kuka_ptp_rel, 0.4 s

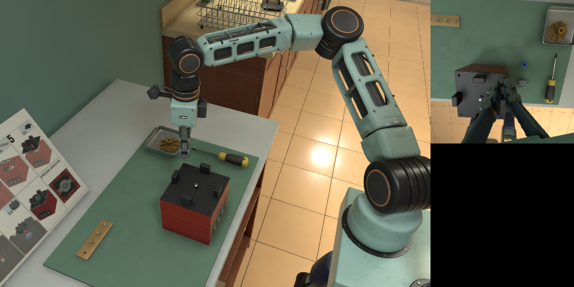R joints 57 62 87 100 -63 82 -159, 520 -47 204, 1 1 -100, 32 -95 0, 8. Torso joints 430. Base. Camera 223 575 855, 24 -70 -67, -93 -36 5

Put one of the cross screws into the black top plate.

PTP_REL {A1 1.31, A2 0.61, A3 -0.78, A4 2.05, A5 -1.40, A6 -1.56, A7 -1.05}
GRIP(0.0)
